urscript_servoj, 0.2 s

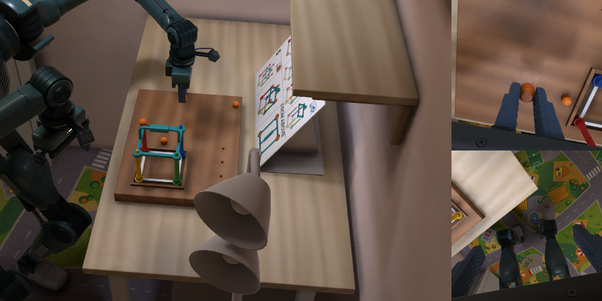R joints 113 25 -90 98 -68 97 -105, 412 -60 316, 0 0 -100, 0 -100 0, 110. L joints 104 79 -110 105 90 -84 50, 402 423 137, 0 1 -100, 42 -91 -1, 18. Torso joints 333. Base. Camera 1065 -677 1262, -29 63 -72, 88 47 5
servoj([1.9742, 0.4346, -1.5689, 1.7168, -1.1822, 1.6847, -1.8365]) # right
rq_move(0) # right
servoj([1.8154, 1.3872, -1.9213, 1.8355, 1.5785, -1.4577, 0.8774]) # left
rq_move(213) # left
set_torso([0.333])
set_base([0.000, 0.000, 0.0000])

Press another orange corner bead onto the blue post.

servoj([1.8209, 1.2673, -1.8768, 1.8245, 1.6225, -1.4907, 0.9805]) # left
rq_move(255) # left
